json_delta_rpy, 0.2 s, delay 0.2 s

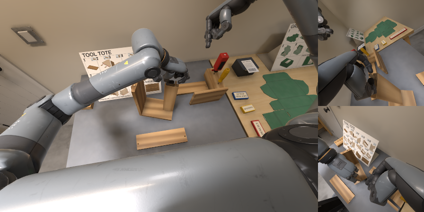R 466 -247 424, -57 27 -77, 81 33 -48, 0, tips 23 43 81, 23 47 124, 6 44 75, -13 40 67. L 430 -134 281, 1 -4 -100, -18 98 -4, 5, tips 17 -31 107, 25 -61 109, 6 -44 72, -13 -41 64. Base. Head -9 62. Camera 113 -10 698, 46 -7 -89, -16 -99 0

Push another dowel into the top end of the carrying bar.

{"left": {"position": {"x": -0.7, "y": 0.6, "z": 10.8}}}
